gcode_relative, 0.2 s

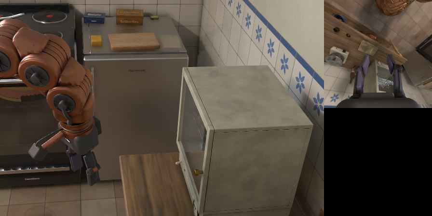R 275 -350 455, 15 3 -99, 17 98 5, 48. Camera -288 -924 1110, 71 48 -52, 59 -81 5

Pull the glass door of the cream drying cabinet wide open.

G91 G1 X39.6 Y-0.6 Z-24.4 A1.8 B-5.3 C-5.7 S48.4
